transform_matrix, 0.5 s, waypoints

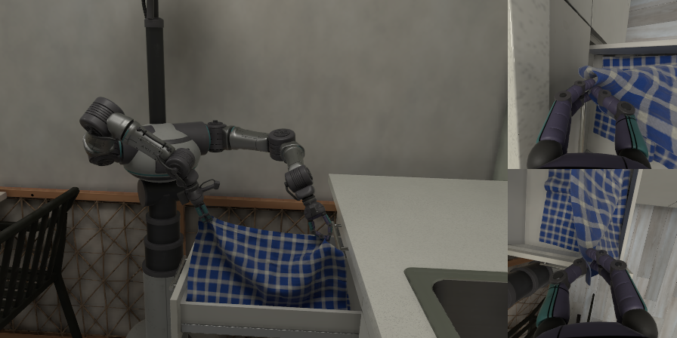R 358 3 905, 5 40 -92, 94 -33 -9, 0, tips 0 -5 96, 8 -1 97, -8 0 97. L 517 276 861, 55 18 -81, -47 -73 -49, 0, tips 0 4 96, 8 -2 98, -8 -2 97. Camera 1380 -451 1382, -83 48 -29, 49 87 2
right matrix: 0.344 0.938 0.051 0.358 0.854 -0.334 0.398 0.003 0.390 -0.093 -0.916 0.905; gripper: 0.000; thumb: 0.000 -0.005 0.096; index: 0.008 -0.001 0.097; middle: -0.008 0.000 0.097
left matrix: 0.686 -0.473 0.553 0.517 -0.654 -0.735 0.182 0.276 0.320 -0.486 -0.813 0.861; gripper: 0.000; thumb: 0.000 0.004 0.096; index: 0.008 -0.002 0.098; middle: -0.008 -0.002 0.097

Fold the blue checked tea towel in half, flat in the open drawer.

right matrix: 0.368 0.925 -0.092 0.280 0.886 -0.319 0.337 0.055 0.283 -0.205 -0.937 0.840; thumb: 0.000 0.014 0.084; index: 0.008 -0.016 0.088; middle: -0.008 -0.016 0.088
left matrix: 0.711 -0.520 0.473 0.456 -0.678 -0.686 0.265 0.316 0.186 -0.509 -0.840 0.797; thumb: 0.000 -0.013 0.085; index: 0.008 0.013 0.089; middle: -0.008 0.011 0.089
